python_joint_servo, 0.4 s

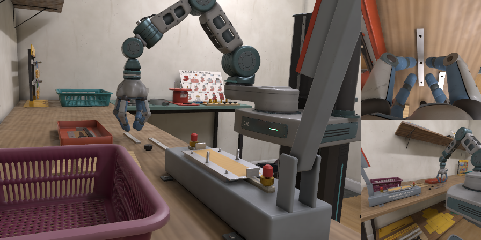R joints 84 -66 32 103 0 45 -144, 453 -288 49, 0 0 -100, -59 81 0, 34, tips 0 -27 157, 27 0 158, 0 27 157, -27 0 158. Torso joints 533. Camera 871 664 230, -54 -83 -15, -84 54 3
arm.servo_j([1.470, -1.153, 0.555, 1.805, -0.004, 0.782, -2.518])
arm.gripper.move(0.034)
arm.move_thumb(0.000, -0.027, 0.157)
arm.move_index(0.027, 0.000, 0.158)
arm.move_middle(0.000, 0.027, 0.157)
arm.move_ring(-0.027, 0.000, 0.158)
torso.move(0.533)

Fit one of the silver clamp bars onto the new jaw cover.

arm.servo_j([1.473, -1.157, 0.572, 1.805, -0.003, 0.765, -2.526])
arm.move_thumb(0.000, -0.026, 0.157)
arm.move_index(0.026, 0.000, 0.158)
arm.move_middle(0.000, 0.027, 0.158)
